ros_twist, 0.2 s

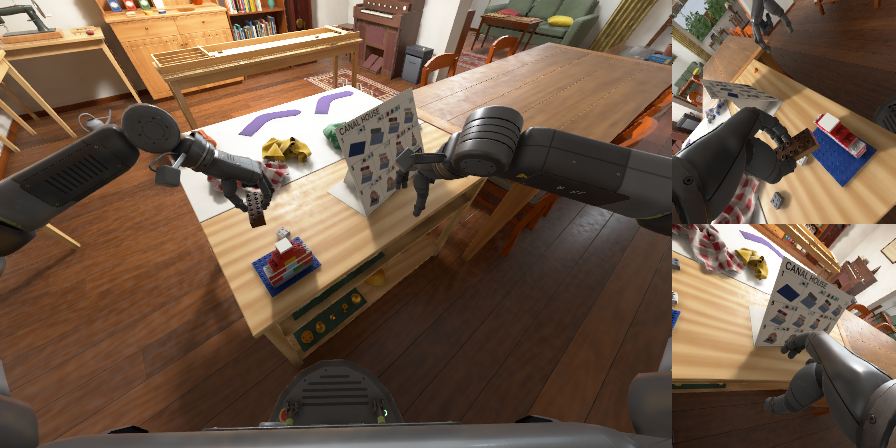R 471 -178 223, 0 0 -100, 99 17 0, 76, tips 15 2 125, 24 93 126, 6 92 125, -10 40 66, -22 39 60. L 462 179 212, 0 0 -100, -33 94 0, 25, tips 14 -25 124, 22 -66 125, 6 -66 125, -10 -43 56, -22 -42 50. Base. Head -1 48. Camera 96 -1 584, 63 -1 -77, -2 -100 0

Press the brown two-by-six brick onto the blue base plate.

right_twist: {linear: {x: 0.000, y: 0.000, z: 0.000}, angular: {x: 0.00, y: 0.00, z: 0.00}}
right_gripper: {position: 0.076}
right_thumb: {thumb_x: 0.000, thumb_y: 0.000, thumb_z: 0.000}
right_index: {index_x: 0.000, index_y: 0.000, index_z: 0.000}
right_middle: {middle_x: 0.000, middle_y: 0.000, middle_z: 0.000}
right_ring: {ring_x: 0.000, ring_y: 0.000, ring_z: 0.000}
right_little: {little_x: 0.000, little_y: 0.000, little_z: 0.000}
left_twist: {linear: {x: -0.006, y: -0.001, z: -0.085}, angular: {x: 0.00, y: 0.01, z: -0.70}}
left_gripper: {position: 0.010}
left_thumb: {thumb_x: 0.000, thumb_y: 0.000, thumb_z: 0.000}
left_index: {index_x: 0.000, index_y: 0.000, index_z: 0.000}
left_middle: {middle_x: 0.000, middle_y: 0.000, middle_z: 0.000}
left_ring: {ring_x: 0.000, ring_y: 0.000, ring_z: 0.000}
left_little: {little_x: 0.000, little_y: 0.000, little_z: 0.000}
cmd_vel: {linear: {x: 0.000, y: 0.000}, angular: {z: 0.00}}
head: {pan: 0.00, tilt: 0.00}
